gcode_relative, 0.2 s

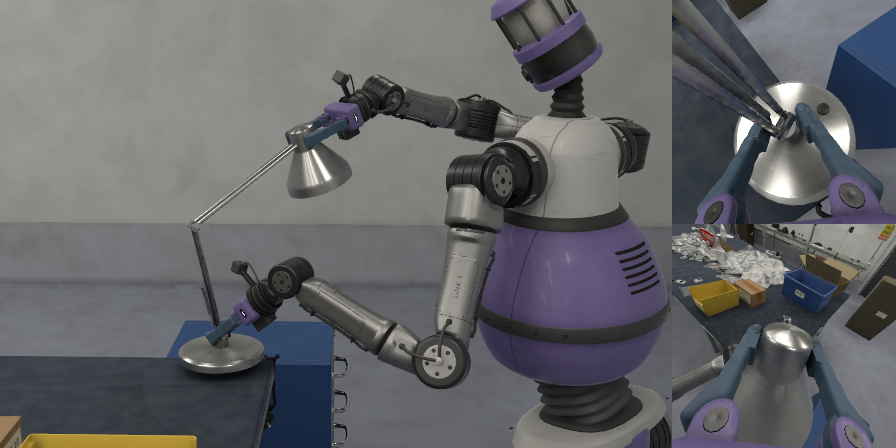R 391 387 1194, 16 93 -35, 98 -18 -5, 52. L 440 566 819, 70 29 -65, 38 -92 0, 30. Camera -882 1511 1468, 70 -67 -26, -69 -72 0

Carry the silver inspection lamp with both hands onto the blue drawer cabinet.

T1 G91 G1 X5.6 Y-14.9 Z0.3 A0.0 B0.0 C-4.0 S42.4
T2 G91 G1 X18.6 Y-19.3 Z0.3 A0.0 B-0.2 C-4.4 S0.0
